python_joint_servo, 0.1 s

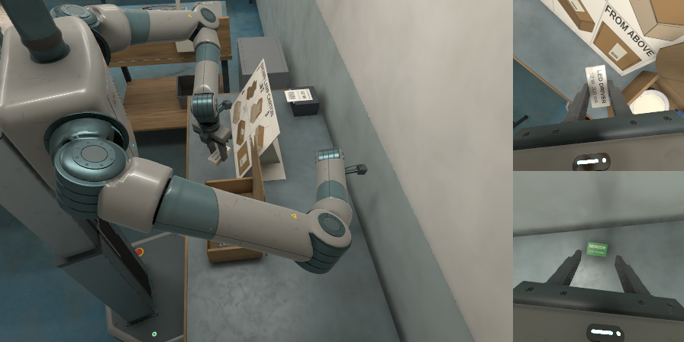R joints 68 30 -97 84 -128 71 -86, 692 -212 79, 27 -15 -95, -48 -87 0, 75. L joints 69 30 -111 134 -130 88 -34, 372 131 128, 11 8 -99, 58 -82 0, 39. Torso joints 867. Base. Camera 209 -642 1050, 23 56 -80, 93 -37 1
right.servo_j([1.180, 0.518, -1.692, 1.460, -2.227, 1.235, -1.505])
right.gripper.move(0.075)
left.servo_j([1.212, 0.529, -1.943, 2.340, -2.264, 1.533, -0.601])
left.gripper.move(0.039)
torso.move(0.867)
base.move(0.000, 0.000, 0.000)

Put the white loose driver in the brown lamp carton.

left.servo_j([1.252, 0.379, -1.966, 2.333, -2.242, 1.529, -0.786])
left.gripper.move(0.030)
